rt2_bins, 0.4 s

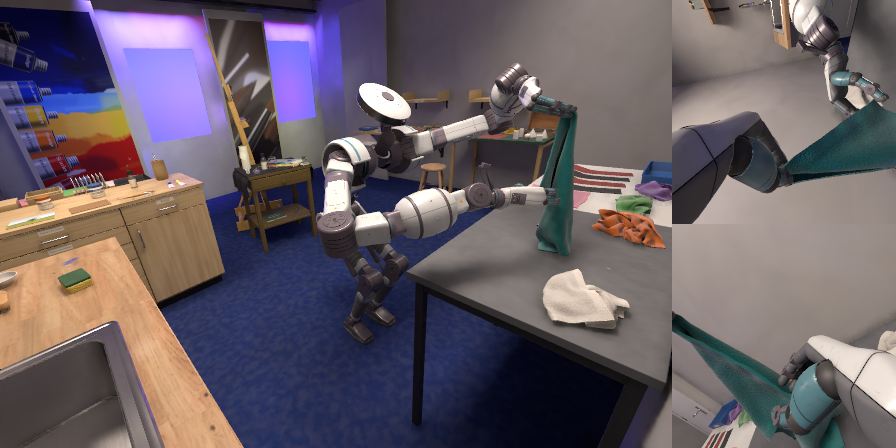R 786 59 1030, 0 98 -20, 100 1 1, 33, tips 22 31 153, 30 85 154, 6 85 154. L 795 128 1274, 92 13 -37, -14 99 0, 0, tips 21 -48 154, 25 -66 155, 6 -62 155. Base. Camera 1107 -1068 1407, -72 57 -41, 65 76 -8

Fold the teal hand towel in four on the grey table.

0 128 128 128 128 128 128 206 128 131 128 128 124 128 127 124 128 128 128 128 128 128 128 254 128 128 128 128 128 128 128 128 128 128 128 128
